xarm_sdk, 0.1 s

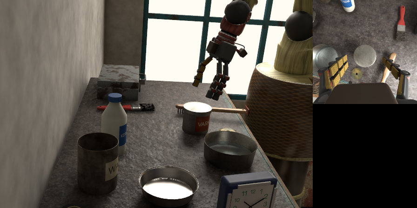R 459 296 148, 32 10 -94, 30 -95 0, 115. Camera 701 1503 561, -6 -93 -36, -100 4 7
arm.set_servo_cartesian([459.1, 295.6, 148.0, 179.9, -19.3, 17.5])
arm.set_gripper_position(741)

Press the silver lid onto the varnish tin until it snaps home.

arm.set_servo_cartesian([446.5, 291.9, 188.5, 179.8, -19.0, 17.4])
